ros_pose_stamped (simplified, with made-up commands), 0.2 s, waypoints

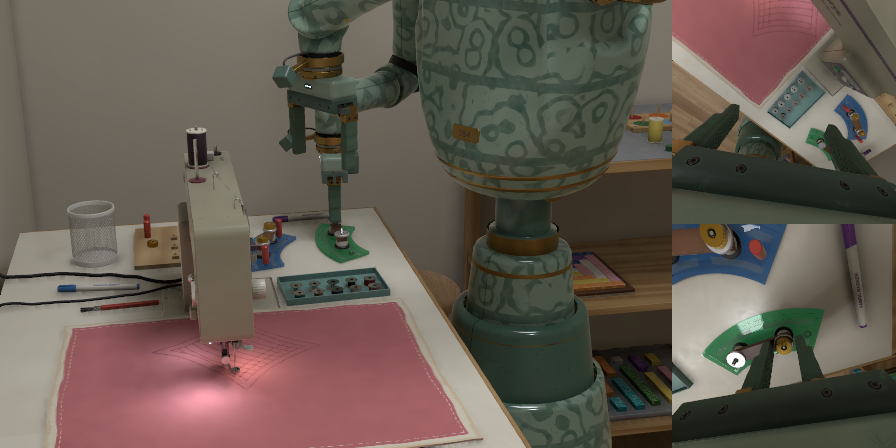R 196 -285 50, -1 -1 -100, -60 -80 1, 29. L 409 -43 252, 0 0 -100, 0 -100 0, 110. Base. Camera 1397 1222 696, -59 -74 -33, -78 63 -2
right_pose: {position: {x: 0.1962, y: -0.2854, z: 0.0495}, orientation: {x: 0.949, y: -0.315, z: -0.002, w: 0.004}}
right_gripper: {position: 0.0295}
left_pose: {position: {x: 0.4093, y: -0.0430, z: 0.2520}, orientation: {x: -1.000, y: 0.000, z: 0.001, w: 0.001}}
left_gripper: {position: 0.1100}
base: {forward: 0.0000, left: 0.0000, turn_left: 0.000}

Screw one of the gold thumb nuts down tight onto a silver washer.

right_pose: {position: {x: 0.1968, y: -0.2860, z: 0.0495}, orientation: {x: 0.998, y: -0.068, z: -0.002, w: 0.004}}
left_pose: {position: {x: 0.4096, y: -0.0436, z: 0.2519}, orientation: {x: -1.000, y: 0.000, z: 0.000, w: 0.000}}
base: {forward: 0.0002, left: -0.0004, turn_left: 0.000}
